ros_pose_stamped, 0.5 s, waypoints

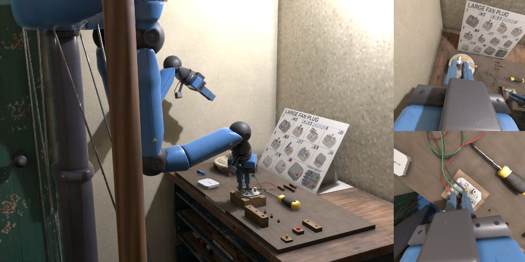R 451 -144 88, 23 25 -94, 74 -68 0, 15. L 513 250 349, 76 0 -65, 0 -100 0, 15. Base. Camera -318 -1448 638, 40 89 -23, 91 -41 -2
right_pose: {position: {x: 0.4509, y: -0.1436, z: 0.0879}, orientation: {x: -0.902, y: -0.395, z: -0.159, w: 0.070}}
right_gripper: {position: 0.0148}
left_pose: {position: {x: 0.5129, y: 0.2497, z: 0.3489}, orientation: {x: 0.907, y: 0.000, z: 0.420, w: 0.000}}
left_gripper: {position: 0.0149}
base: {forward: 0.0000, left: 0.0000, turn_left: 0.000}

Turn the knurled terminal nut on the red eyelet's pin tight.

right_pose: {position: {x: 0.4470, y: -0.1419, z: 0.0884}, orientation: {x: -0.625, y: -0.761, z: -0.111, w: 0.136}}
right_gripper: {position: 0.0068}
left_pose: {position: {x: 0.5137, y: 0.2494, z: 0.3483}, orientation: {x: 0.908, y: 0.000, z: 0.420, w: 0.000}}
base: {forward: 0.0007, left: 0.0003, turn_left: 0.000}
